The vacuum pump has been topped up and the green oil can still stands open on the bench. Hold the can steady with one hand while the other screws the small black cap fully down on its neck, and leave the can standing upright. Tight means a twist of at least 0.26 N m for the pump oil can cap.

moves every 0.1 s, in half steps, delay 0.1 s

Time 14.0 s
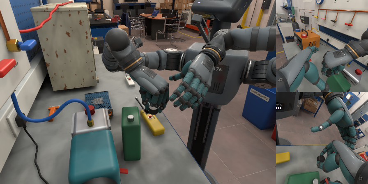C529 R511574361501600500594499465012t515527624i515564625m506545564r490542557l478541552e477559420 L522559359425566502511509599096t515534609i521373610m504373611r487372607l470377586e617524349

R452502500500472502500t501515496i502485495 L477534527507488529500e427558473
R466504500500480502500t501516496i503484495 L479528524505490527500e422602458
R472506501500484502500t501515496e510484487 L481526522505490525500e422624462
R480510502500486502500t501510497i502490497l500501500e507484491 L481526520505490525500e430620479
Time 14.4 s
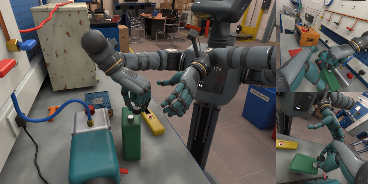C529 R500574360501600500599499485011t515528624i515563625m506545563r490543556l478541551e479558416 L516565364413550498501506600096t515534609i521373610m504373611r487372607l470377586e601536344

R488508503500490502500t500506498i500493498e507492491 L484522518505492523500e444606495
R496504502500494502500e505496491 L488516515504494519500e466578502
Rt501507499m500500501l501500500 L493512511503494512500e477546503
Ri501494499 Le487524505
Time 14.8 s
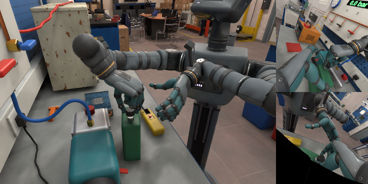C529 R495576360500600500600500495012t515527624i515563625m506545563r490543556l478542551e480556415 L511570368406533493493501600096t515534609i521373610m504373611r487372607l470377586e588558342

L502500502500500502500
hold
hold
hold
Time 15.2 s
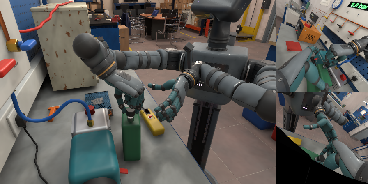C529 R495576360500600500600500495012t515528624i515565626m506545563r490543556l478542551e480556415 L510571369405531492492500600096t515534609i521373610m504373611r487372607l470377586e587561343

Ri501492498r500500501l500499501
L504498500
L506498501
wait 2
L500516502t500499501i500501501m500501501r500500501l500499499
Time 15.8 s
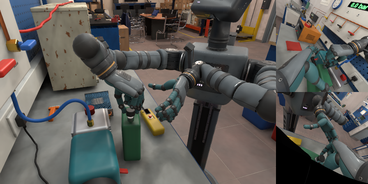C529 R495576360500600500600500495012t515527624i515564626m506545563r490543557l478541552e480556415 L510571369405531492492500600096t515534609i521373610m504373611r487372607l470377586e587561343

L494534501t500495504i500505504m500505504r500504504l501502503
L486554500r500505504e496550503
L482568502i500505504m500505504r500506504l501504504e493570507
L478572501t500498502i500504504m500504504r500505504l501504504e495574511
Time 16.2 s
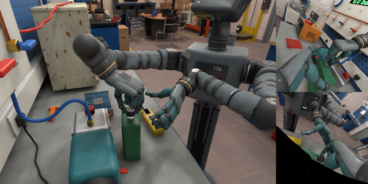C529 R495576360500600500600500495012t515527624i515564626m506545563r490543557l478541552e480556415 L508580369405531492492500600096t515529612i521378613m504377614r487376610l470379588e586567343

L474568499l501504504e500578514
L474558499t500499501e500568518
R504500502 L476544499t500498501i500501500m500501500e500552516
L478530499t500501499i500502500m500501500e498536514
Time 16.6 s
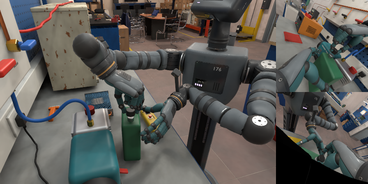C529 R495576360500600500600500495012t515527624i515564626m506545563r490543557l478541552e480556415 L501594368405531492492500600096t515527614i521381616m504380618r487380614l472383593e585583347

L482520500t500499501i500500499e496526514
Lt500499501
Rt500506499 Li500499500
L504498500
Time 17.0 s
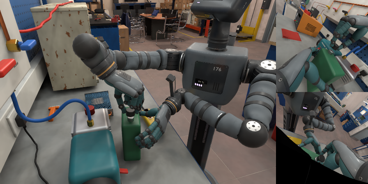C529 R495576360500600500600500495012t515527624i515564626m506545563r490543557l478541552e480556415 L498598368405531492492500600096t515526615i521381616m504381618r487380614l472384593e584589349

hold
Lt500498501i500503502m500503502r500504502l500502502
Lt500495503i500506504m500505504r500506504l500504504
hold
Li500506503m500505503r500505503l500505504
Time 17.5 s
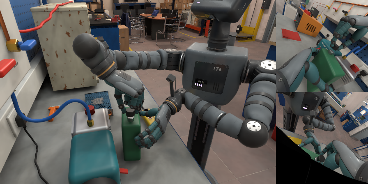C529 R495576360500600500600500495012t515527624i515564626m506545563r490543557l478541552e480556415 L498598368405531492492500600096t515524616i521383618m504383619r487383615l472385594e584589349

Lt500498501i500501500m500506503r500505503l500505504
L502500502t500498501m500506503r500505503
Lt500498501m500505503r500505503l500504503
Lt500497502i500499500m500505502r500505502l500507504
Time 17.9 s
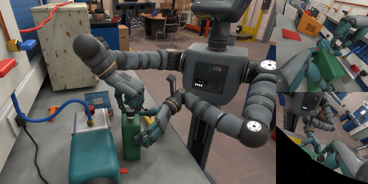C529 R495576360500600500600500495012t515527624i515564626m506545563r490543557l478541552e480556415 L498598368405531492492500600096t515520619i521386619m504390623r488389620l472391599e584589349

Lt500495503i500499500m500506501r500506501l500506504
Lt500497502m500501500r500501500l500502501
Lt501490503i500505502m500503501
Lt501479505i500510503m500506501
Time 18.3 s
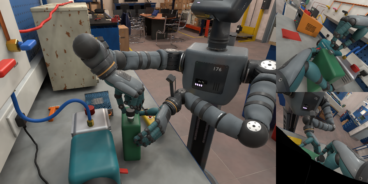C529 R495576360500600500600500495012t515527624i515564626m506545563r490543557l478541552e480556415 L498598368405531492492500600096t514520620i521385619m504392625r488393621l472397603e584589349

Lt501474505i500513504m500509501r500503501
Lt500478504m500510501r500505501
Li500511504m500512502r500506502l500498499
Lm500513502
Le503514504
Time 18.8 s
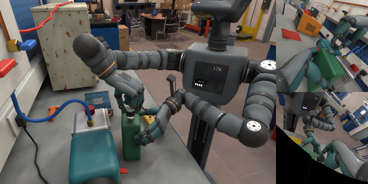C529 R495576361500600500600500495012t515527624i515564626m506545563r490543557l478541552e480556415 L498598368405531493492500600096t515512622i521388620m504391625r488391620l472399604e584589349

hold
hold
Lr500507502
hold
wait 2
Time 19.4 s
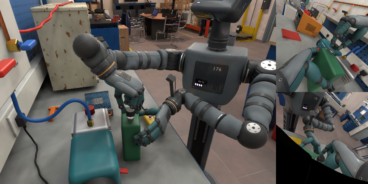C529 R495576360500600500600500495012t515527624i515564626m506545563r490543557l478541552e480556415 L498598368405531492492501600096t515512622i521388620m504391625r487391621l472397603e585591350

L502500500
L502502500t498482503i500512504e503514504
L502506500e507522507
L502508500e507520507
L502510500e505520507
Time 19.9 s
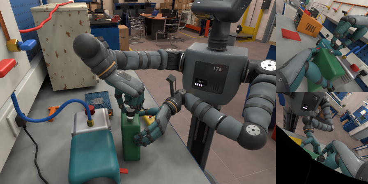C529 R495576360500600500600500495012t515527624i515564626m506545563r490543557l478541552e480556415 L498598368405530492492501600096t516513622i521388620m504391625r488391621l472397603e585593350

L502512500e505520507
Lt495483502r500508502
hold
hold
R502506502
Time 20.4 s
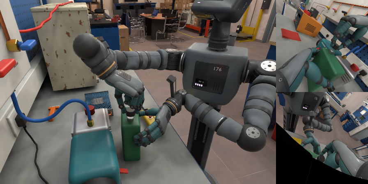C529 R495576361500600500600500495012t515527624i515564626m506545563r490543557l478541552e480556415 L498599368405530492493501600096t517512622i522387619m505391625r488391621l472397603e586596351

R500512504e497502508 Lt493484502m500515502r500509502
R500514504e495498505
R502512502e497500506
R504512500e498500500
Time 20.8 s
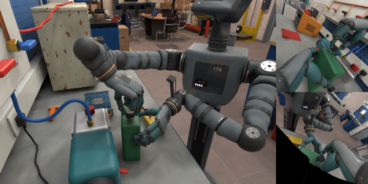C529 R495579361500600500600500495012t515527624i515564626m506545563r490543557l478541552e479556416 L498599368405530493493501600096t517512622i522387619m505391625r489391621l472397603e586596351

R504510500
R504510500 Lt492485502
R502510502
hold
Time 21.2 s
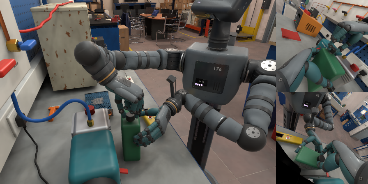C529 R495581361500600500600500495012t515527624i515564626m506545563r490543557l478541552e479557418 L498599368405530493492501600096t517512622i522387619m505391625r489391621l472397603e586596351

hold
R504502500500522500500t500510497i502491497
R504502500500548500500t499507498i501493498r500500499
R502500500500574500500t500509498i501492498l501501499
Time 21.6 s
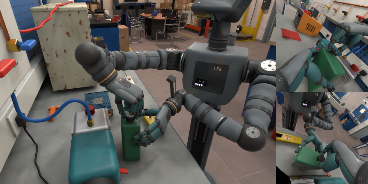C529 R495582361500600500599500488012t515527624i516563625m506545563r490543557l478541552e477558420 L498599368405530492492501600096t517513622i522388620m505391625r489391621l472397603e586596352

R504500498500594500500t502511497i501491497m500500499
R504500498500604500500t502513497i501488497e480496584
R502500500500604498500t502514496i501487496 L502510500
R502500500498600498500t503515496i502485496
